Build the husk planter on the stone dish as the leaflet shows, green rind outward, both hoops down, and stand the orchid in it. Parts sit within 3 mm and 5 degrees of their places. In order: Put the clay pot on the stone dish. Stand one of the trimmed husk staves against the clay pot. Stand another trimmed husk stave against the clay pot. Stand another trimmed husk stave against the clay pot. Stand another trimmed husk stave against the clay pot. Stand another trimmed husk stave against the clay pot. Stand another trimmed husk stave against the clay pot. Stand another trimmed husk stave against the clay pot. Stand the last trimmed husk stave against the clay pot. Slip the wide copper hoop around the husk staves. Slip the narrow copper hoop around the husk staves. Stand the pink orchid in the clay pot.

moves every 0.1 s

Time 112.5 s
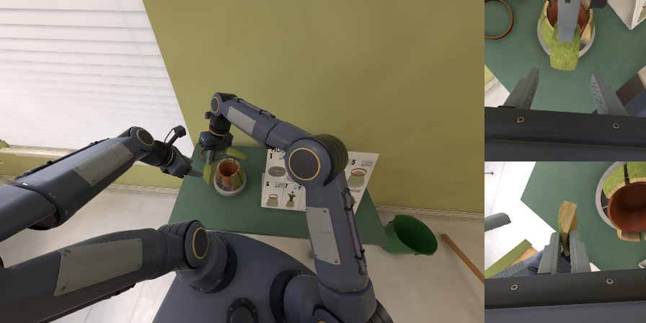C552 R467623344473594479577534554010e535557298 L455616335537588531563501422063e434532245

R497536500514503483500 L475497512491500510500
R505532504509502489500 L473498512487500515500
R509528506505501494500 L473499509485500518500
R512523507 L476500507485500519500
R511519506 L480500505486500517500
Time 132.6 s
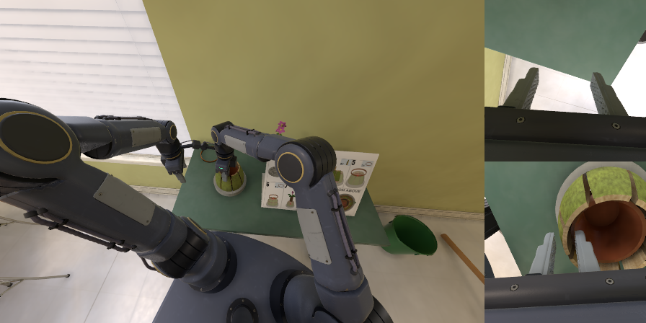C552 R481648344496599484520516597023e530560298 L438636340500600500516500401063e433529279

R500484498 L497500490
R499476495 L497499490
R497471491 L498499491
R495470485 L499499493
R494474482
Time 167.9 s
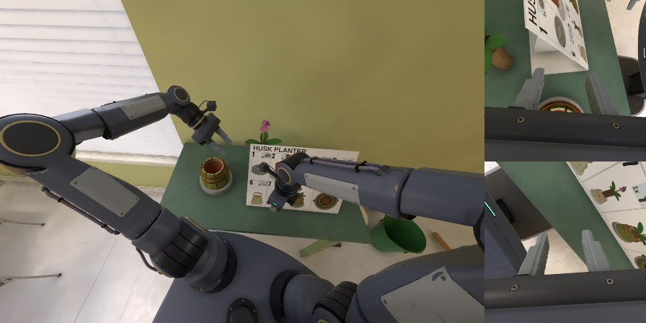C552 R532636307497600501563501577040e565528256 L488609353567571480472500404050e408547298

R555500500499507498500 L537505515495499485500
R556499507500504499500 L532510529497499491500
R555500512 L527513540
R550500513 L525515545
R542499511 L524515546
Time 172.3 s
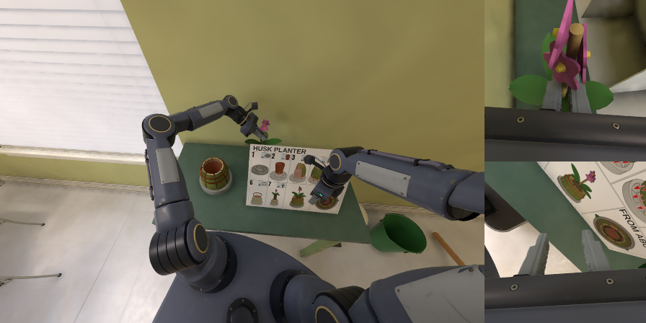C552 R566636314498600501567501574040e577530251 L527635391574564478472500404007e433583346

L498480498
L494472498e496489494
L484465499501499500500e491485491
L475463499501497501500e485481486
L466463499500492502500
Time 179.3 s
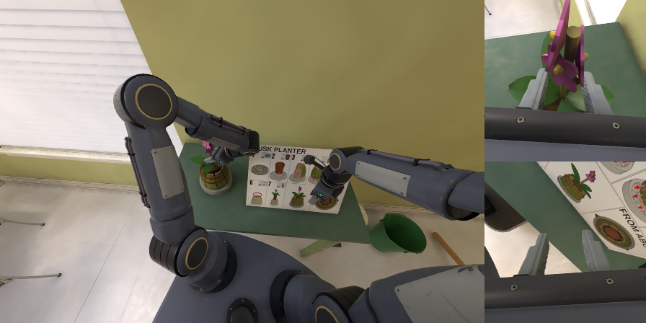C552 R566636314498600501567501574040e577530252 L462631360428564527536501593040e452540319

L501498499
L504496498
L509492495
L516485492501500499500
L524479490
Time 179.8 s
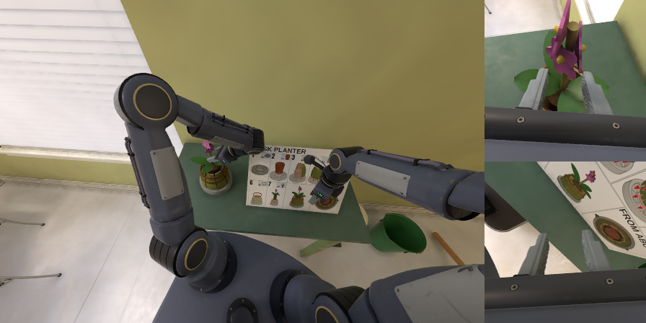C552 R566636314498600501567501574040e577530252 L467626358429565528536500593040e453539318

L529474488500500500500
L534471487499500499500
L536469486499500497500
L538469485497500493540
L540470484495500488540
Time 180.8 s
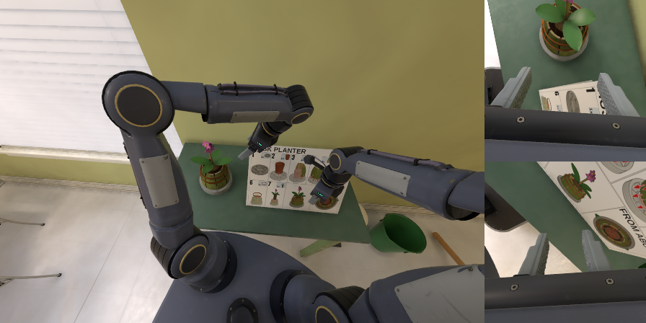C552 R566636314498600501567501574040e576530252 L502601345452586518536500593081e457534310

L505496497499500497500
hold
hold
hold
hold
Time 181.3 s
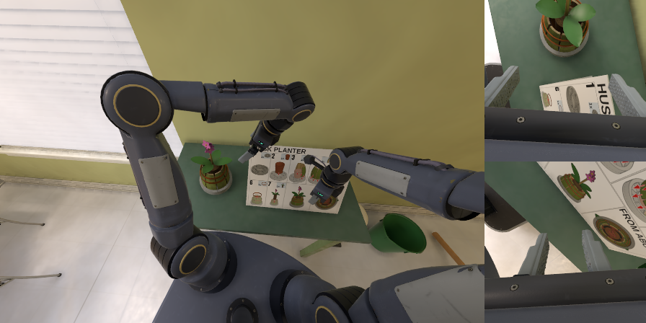C552 R566636314498600501567501574040e576530252 L503600344454587518536500593110e457534310

hold
hold
hold
L499500499
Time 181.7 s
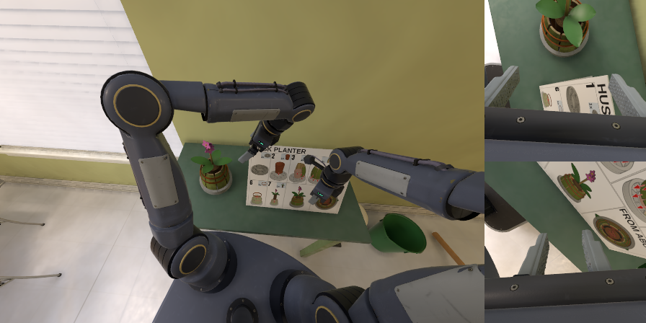C552 R566636314498600501567501574040e576530252 L503600344454587518536500593110e457534310

hold
hold
L499500499
hold
hold
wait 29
done
